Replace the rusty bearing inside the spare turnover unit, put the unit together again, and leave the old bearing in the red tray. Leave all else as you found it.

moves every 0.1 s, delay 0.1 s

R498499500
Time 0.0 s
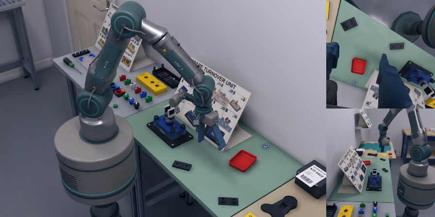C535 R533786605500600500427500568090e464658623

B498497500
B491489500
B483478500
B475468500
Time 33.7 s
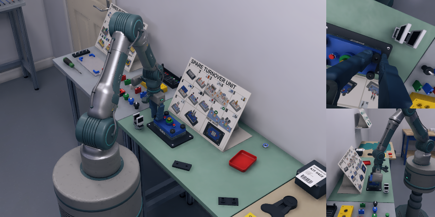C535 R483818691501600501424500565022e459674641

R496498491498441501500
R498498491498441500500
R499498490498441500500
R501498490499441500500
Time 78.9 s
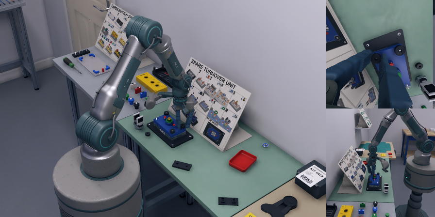C535 R513818670500600500402500482023e477675630

R501498494500442500500
R502498495500442499500
R503498496500443499500
R504497497500443499500
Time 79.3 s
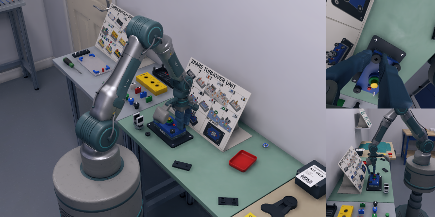C535 R514818668499600500450500413023e478674629

R505496499500443499500
R505496500501443499500
R504496501501447500500
R502497501500466500500
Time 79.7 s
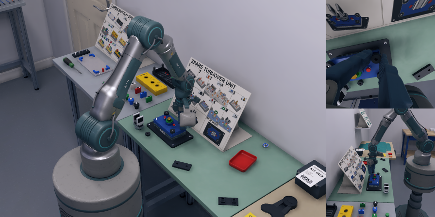C535 R517817667500600500531500405023e479674628

hold
hold
hold
R499485500501503500500
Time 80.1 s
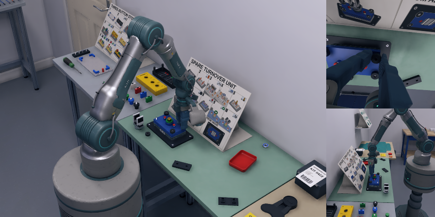C535 R517817667500600499541499409023e478674628

R500473499501509500500
R503473494500527500500
R506484489499544500500
R509495488499553500500
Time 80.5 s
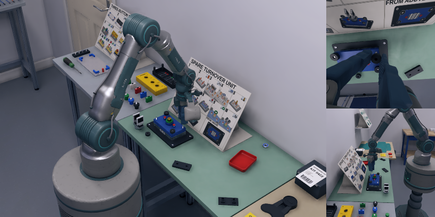C535 R518808665500600500504500400023e475669623

R509504487500554500500
R508510486500554500500
R507512487500554500500
R507512488500554500500
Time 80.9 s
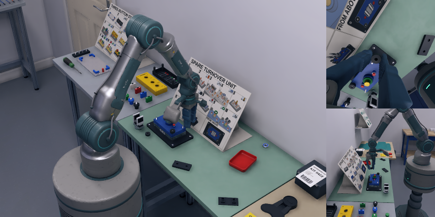C535 R522811660500600500430500429023e479671622

R507513489500554500500
R506515489500555500500
R505516491500555499500
R503517493500554499500
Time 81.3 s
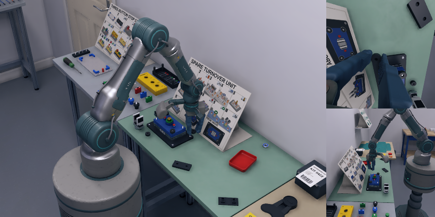C535 R525818655500600500400500503023e484675623

R502518495500554499500
R501522496500553500500
R501523498501549499500
R500520498501533499500
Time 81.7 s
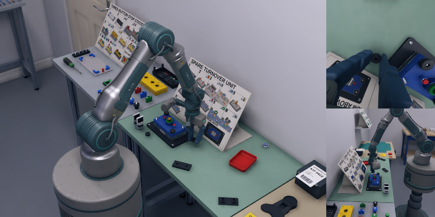C535 R526828654500600500431500572023e489680625

R499513499500516499500
R499506499500505500500
R499501500500501500500
hold
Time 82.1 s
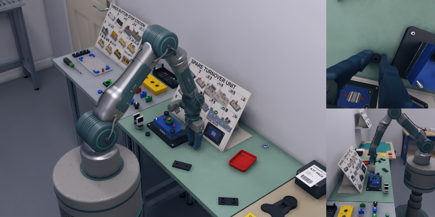C535 R526832654500600500442500582023e491683627

hold
R499499499500501500510
R499499499500501500506
hold
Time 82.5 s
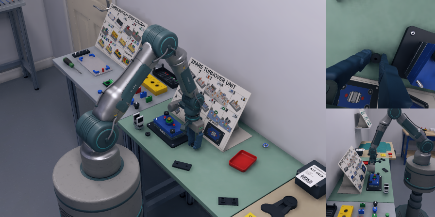C535 R526832654500600500443500582033e491683627

hold
R499497500
R497485503500499500500
R494472507500497500500
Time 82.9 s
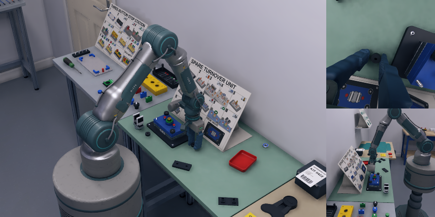C535 R526830654500600500443500582029e490681626

R486463517500494500500
R479462528500491500500
R473467537500490500500
R470473541500489500500
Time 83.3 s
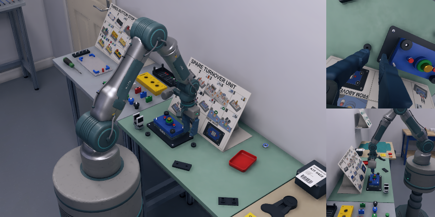C535 R518815665501600500434501575029e478673626

R468480543500489500500
R467486545500489501500
R466495545500490501500
R466501545501490501500
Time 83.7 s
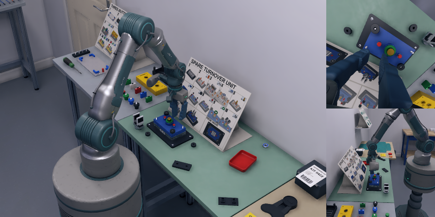C535 R504809685501600499423501563029e468672634

R469504542501490501500
R474505535501492501500
R485504520501495500500
R494501505
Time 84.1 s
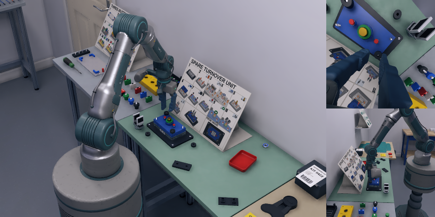C535 R494811700501600499416501554029e463677642

hold
hold
R501499499
hold
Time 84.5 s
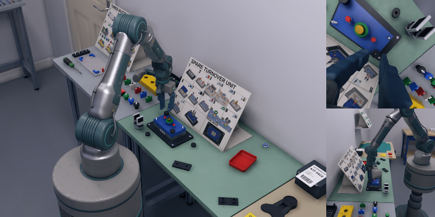C535 R494811699501600500416501554029e463676642

R501499499
R501499499
R501499499
hold
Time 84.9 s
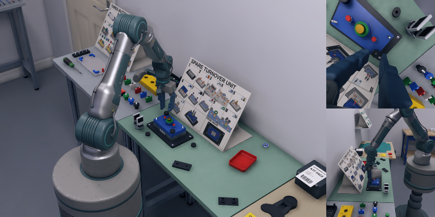C535 R494811700500600500416500554029e464677642

hold
R500505498
R500511497
R500514497
R500513498
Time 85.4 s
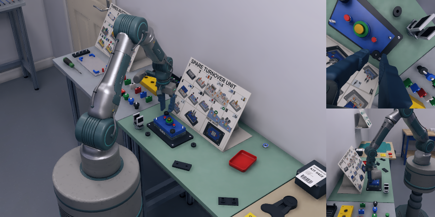C535 R494814699500600500416500554029e465679644

R500509498
R501505498
hold
hold
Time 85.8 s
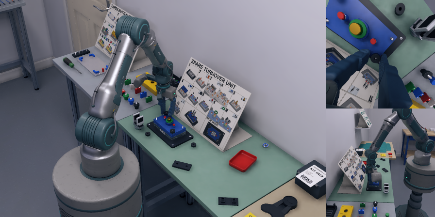C535 R494818699500600500416500554029e466680645

hold
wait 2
R499498498
hold
R499499499
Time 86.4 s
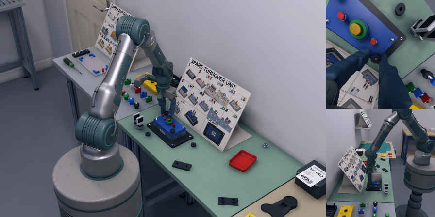C535 R494818699501600500416500554029e465680645

hold
hold
R500498498500500500471
R501498498500496500500
R500498496500475501500
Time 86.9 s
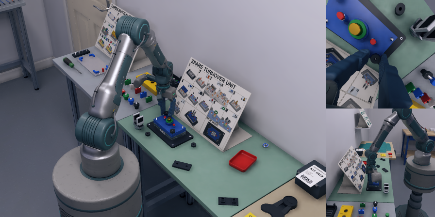C535 R494818699500600500415501553029e465680645

R499499494500453501500
R499499493500442500500
R500499493500440500500
R501499493500440500500
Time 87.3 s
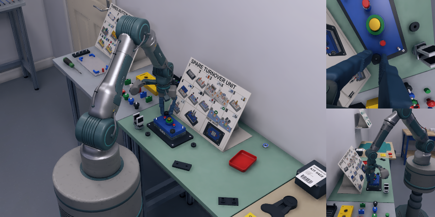C535 R494818697500600500401500487022e466679644

R502499493500440499500
R504499494500440499500
R504499495500440499500
R505499496500441499500
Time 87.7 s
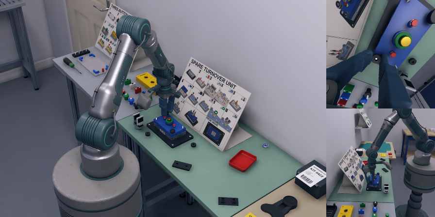C535 R495818695499600500448500414022e467679643

R505499497500441499500
R505499499500440499500
R505499500500444499500
R503499499500465500500
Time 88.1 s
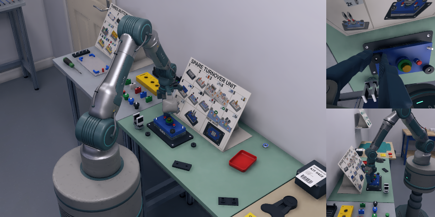C535 R498818695500600500534500406022e468679643

hold
hold
hold
R500499497501500500510
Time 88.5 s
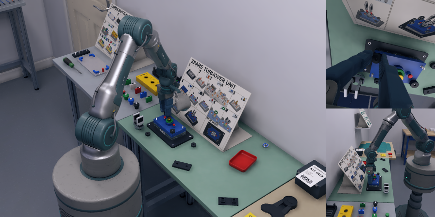C535 R498818695500600499552500415021e468680643

R500499496501504500507
R498497495500525500500
R495495496500548499500
R493495498500558499500
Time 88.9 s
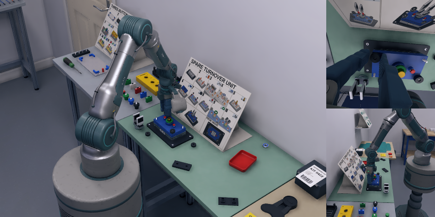C535 R498817694500600500519500402029e467678642

R492495500500560500500
R493495501500560500500
R494495502500560500500
R495496504500560500500
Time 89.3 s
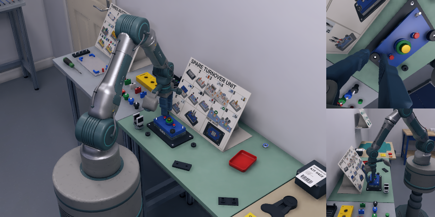C535 R495816694501600500435500424029e465677642

R496498505500560500500
R497501506501559500500
R498503506501559500500
R500503506501560500500
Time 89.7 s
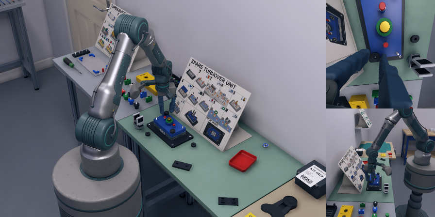C535 R493816697501600499400501503029e464678644

R502502506501560500500
R504502504501559500500
R505503502501555500500
R504501501501535500500
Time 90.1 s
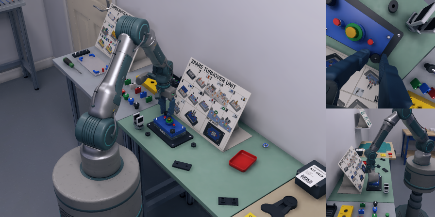C535 R495818700500600500438500579029e466681645

hold
R499498499500501500500
hold
R500499499
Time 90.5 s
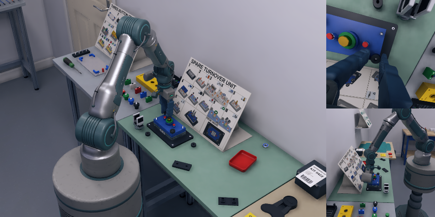C535 R495818700500600500447500585029e466681646

R501499499500500500471
R501499498
R500499497501496500500
R498498497501475500500
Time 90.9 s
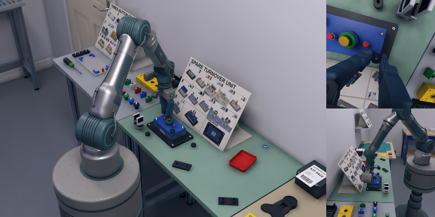C535 R495818700500600500446500584022e466681645

R497498495500452500500
R497498494500441500500
R497498493500440500500
R499498493500441500500
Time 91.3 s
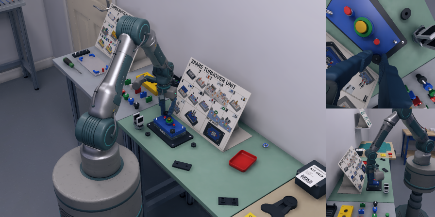C535 R494818698500600501402500520022e466680644

R500498493499441500500
R501498493499440500500
R502498493500440500500
R503498494500441500500
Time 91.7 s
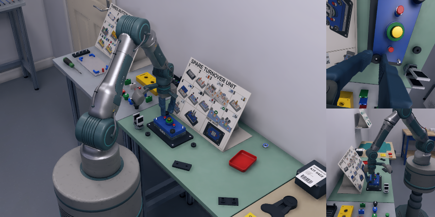C535 R495818695499600501423500436022e466679643

R504498495500441499500
R505498496500440499500
R505498497500440499500
R505498499500440499500
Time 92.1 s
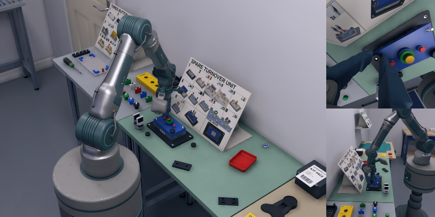C535 R497818694499600500502500400022e467679643

R505498499500445499500
R503499499500465499500
hold
hold
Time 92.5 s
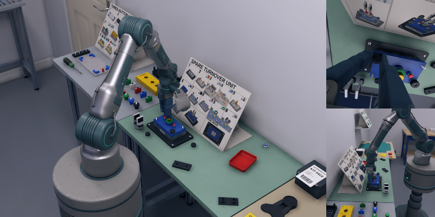C535 R498818695500600500553500415021e468679643

hold
R500499497500500500510
R500498496500504500507
R498497495500525500500
R495496496500548499500
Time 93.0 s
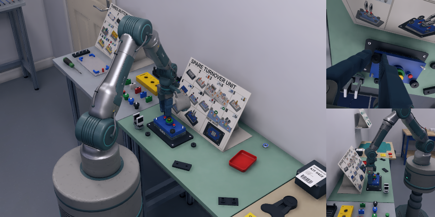C535 R498818694500600500547500412032e468679642

R493495498500559499500
R492495499500560500500
R493495501500560500500
R494495502500560500500
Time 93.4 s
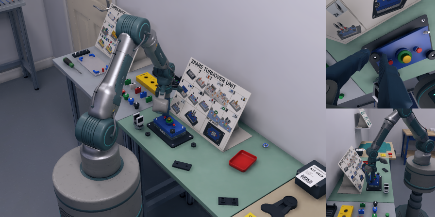C535 R495816694501600500464500407029e466677642

R495496504500559500500
R495498505500559501500
R497501506501560500500
R499503506501560500500
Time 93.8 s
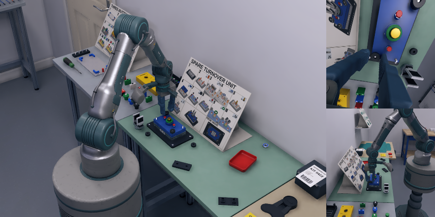C535 R493816696500600499405500470029e464678643

R500503506501559500500
R502502506500559500500
R504502504500560500500
R505503503501556500500
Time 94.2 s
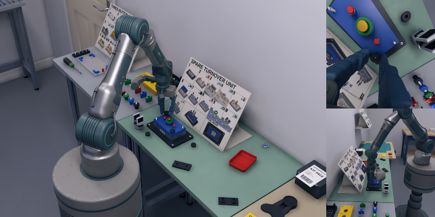C535 R494817699500600499417501556029e465680645

R504501501501535499500
hold
hold
hold
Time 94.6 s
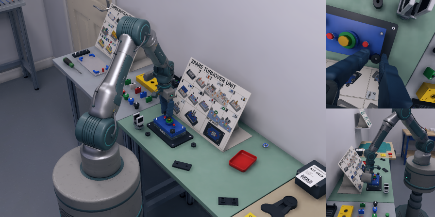C535 R495818700500600500448501585029e466681646

R500499498500500500471
R500499498500496500500
R499499496500475500500
R497499495500452500500
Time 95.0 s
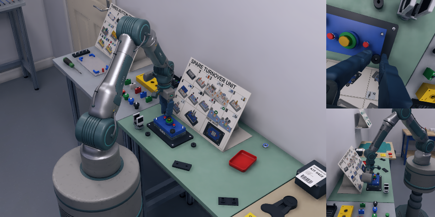C535 R495818699500600500442500581022e466681645

R497499494500442500500
R498499493500440500500
R499499493500440500500
R500499493499440500500
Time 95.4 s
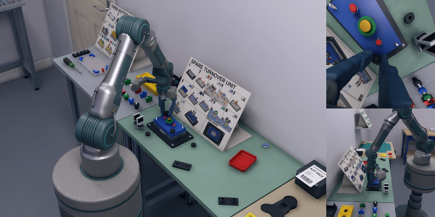C535 R494818697500600501400500509022e466679644

R501499493499441500500
R502499494499441500500
R503499495499440500500
R504499495500440500500
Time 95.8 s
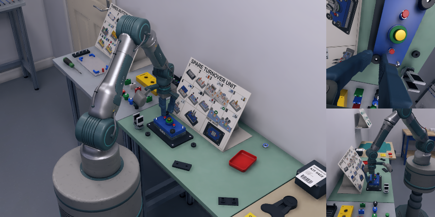C535 R495818695500600500431500428022e466679643

R504499496500441500500
R504499497500441499500
R505499499500440499500
R504499499500444499500
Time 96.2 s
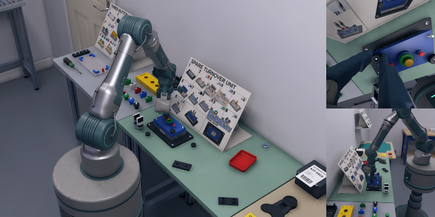C535 R497818694499600500513500401022e468679643

R502499499501465499500
hold
R499499498500498500500
hold
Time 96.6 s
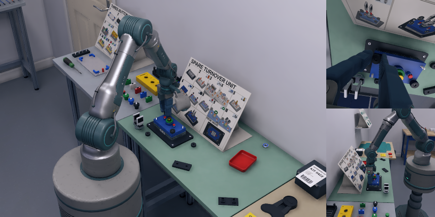C535 R498818695500600500552500415022e468679643

hold
R499499497500501500510
R499498496500505500507
R497497494500525500500
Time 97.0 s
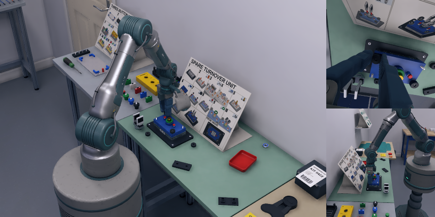C535 R498818694500600499551499414026e468679643

R495495495501547500500
R494495498500558500500
R493495500500560500500
R493495502500560500500
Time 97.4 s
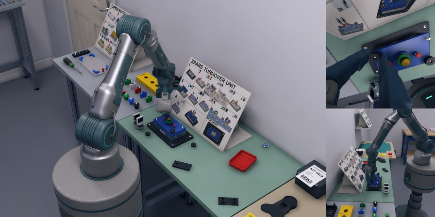C535 R496816694501600500475500403029e466678642

R493495502500560500500
R495497504500560500500
R496499505500560500500
R497501506500559500500
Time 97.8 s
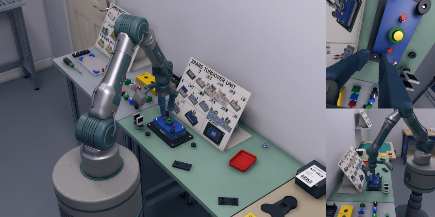C535 R494816696501600499408500460029e465678643

R498502506501559500500
R500502506501560500500
R502502505501560500500
R504503504501559500500
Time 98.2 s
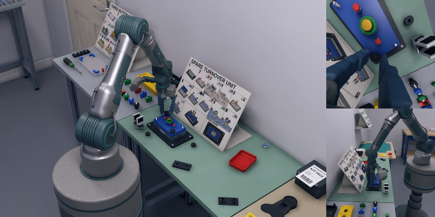C535 R494817699500600499411500546029e465680645

R505503503501555500500
R504501501500535500500
hold
R500498499501501499500
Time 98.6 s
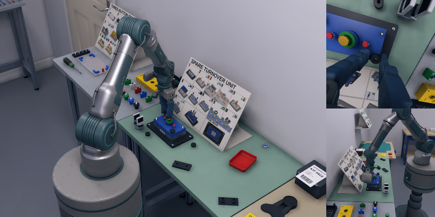C535 R495818700499600499447500585029e466681646

hold
hold
R500499498500500500471
R500499497500496500500
